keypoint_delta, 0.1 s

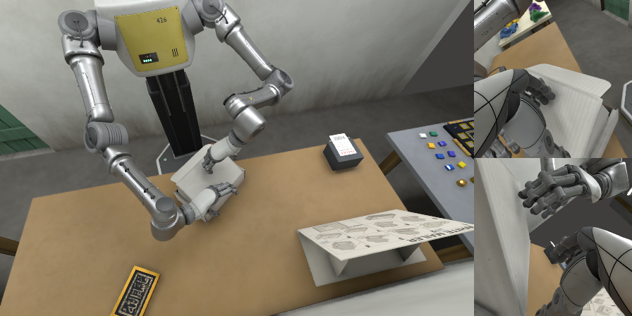R -50 774 324, 57 80 19, 53 -53 66, 87, tips 10 -1 134, 25 103 136, 7 103 135, -11 104 131. L -59 720 463, 2 99 12, 92 -7 37, 87, tips 10 0 134, 25 -103 135, 7 -103 136, -12 -103 131. Base. Camera 877, 0 83 55, 100 0 0

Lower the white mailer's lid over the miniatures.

R500500499503497504498502498t500500500i500500500m500500500r500500500 L500501500496499499504499503t500500500i500500500m500500500r500500500 B500500500
